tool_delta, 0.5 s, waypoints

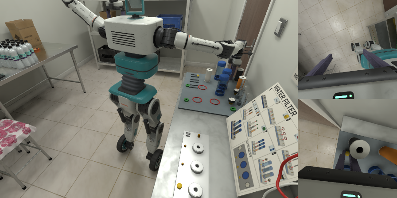R 618 609 1081, 0 100 0, -21 0 -98, 17. L -255 257 1320, 0 100 0, 85 0 -53, 128. Base. Camera 633, -2 59 80, 100 3 0

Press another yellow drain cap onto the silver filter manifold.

R500500471500499500483 L499500500 B500500500
